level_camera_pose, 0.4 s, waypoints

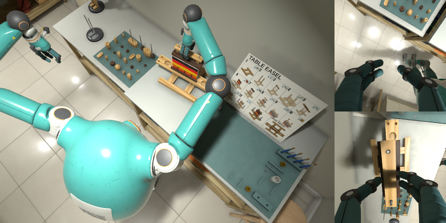R 91 829 635, 2 100 3, -56 3 -83, 36, tips 0 -27 145, 12 26 146, -12 26 147. L -562 800 579, 0 100 0, 95 0 -33, 30, tips 0 25 146, 12 -23 147, -12 -23 147. Base. Camera 1102, -2 93 36, 100 2 0
R523707409502600503444503417036t500500500i500500500m500500500 L360700395500600500595500467030t500500500i500500500m500500500 B500500500

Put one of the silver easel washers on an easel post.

R523702409502600504444504417036 Lt500501500
